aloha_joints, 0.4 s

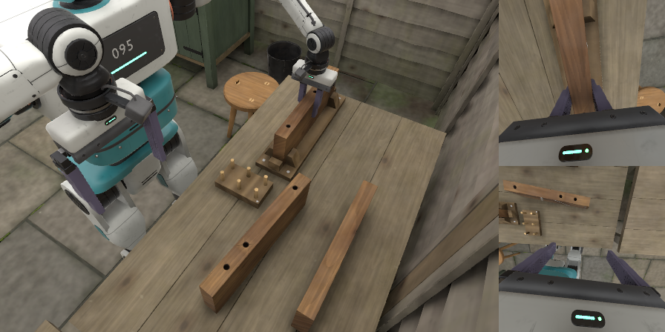R joints 116 46 -83 124 -60 100 -97, 310 -160 1123, 0 0 -100, 0 -100 0, 128. L joints 81 91 -107 106 82 -65 -68, 329 491 818, 0 0 -100, -100 -9 0, 40. Torso joints 390. Base. Camera 683 -316 1596, -37 50 -78, 80 60 0
[1.412, 1.581, -1.868, 1.849, 1.440, -1.133, -1.189, 0.31, 2.031, 0.798, -1.447, 2.173, -1.041, 1.747, -1.697, 1.00, 0.390, 0.000, 0.000, 0.000]

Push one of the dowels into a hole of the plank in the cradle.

[1.417, 1.590, -1.860, 1.863, 1.439, -1.147, -1.184, 0.44, 2.032, 0.798, -1.446, 2.172, -1.040, 1.748, -1.698, 1.00, 0.390, 0.000, 0.000, 0.000]
